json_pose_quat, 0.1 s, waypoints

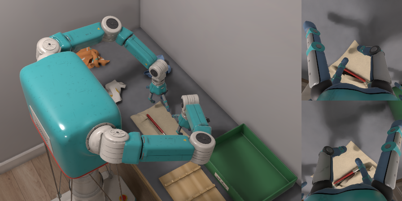R 469 -167 41, 0 2 -100, -100 -1 0, 34, tips 0 -25 123, 96 0 109, 0 22 123, -96 0 108. L 471 68 42, 0 -1 -100, 100 0 0, 34, tips 0 26 123, 92 0 112, 0 -22 123, -94 0 110. Base. Camera -270 -937 1484, 37 53 -76, 83 -55 2
{"right": {"position": [0.469, -0.167, 0.041], "rotation": [0.007, -0.711, 0.703, 0.007], "gripper": 0.034, "thumb": [0.000, -0.025, 0.123], "index": [0.096, 0.000, 0.109], "middle": [0.000, 0.022, 0.123], "ring": [-0.096, 0.000, 0.108]}, "left": {"position": [0.471, 0.068, 0.042], "rotation": [0.006, 0.706, 0.708, -0.002], "gripper": 0.034, "thumb": [0.000, 0.026, 0.123], "index": [0.092, 0.000, 0.112], "middle": [0.000, -0.022, 0.123], "ring": [-0.094, 0.000, 0.110]}, "base": [0.000, 0.000, 0.000]}

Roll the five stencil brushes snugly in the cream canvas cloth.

{"right": {"position": [0.469, -0.168, 0.039], "rotation": [0.006, -0.710, 0.704, 0.007], "gripper": 0.032, "thumb": [0.000, -0.025, 0.122], "middle": [0.000, 0.020, 0.123], "ring": [-0.096, 0.000, 0.109]}, "left": {"position": [0.472, 0.068, 0.039], "rotation": [0.003, 0.706, 0.708, -0.002], "gripper": 0.020, "thumb": [0.000, 0.019, 0.120], "index": [0.095, 0.000, 0.110], "middle": [0.000, -0.009, 0.118], "ring": [-0.096, 0.000, 0.109]}, "base": [0.000, 0.000, -0.001]}
